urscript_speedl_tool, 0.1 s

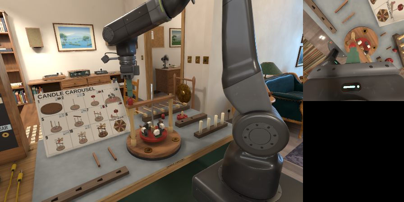R -96 172 648, 0 100 0, -4 0 100, 0. Base. Camera 1319, -1 31 95, 100 4 0

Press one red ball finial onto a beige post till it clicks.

speedl(in_tool([-0.006, 0.003, -0.017, 0.00, 0.00, 0.00]), a=5)
rq_move(253)
set_base([0.000, 0.000, 0.00])
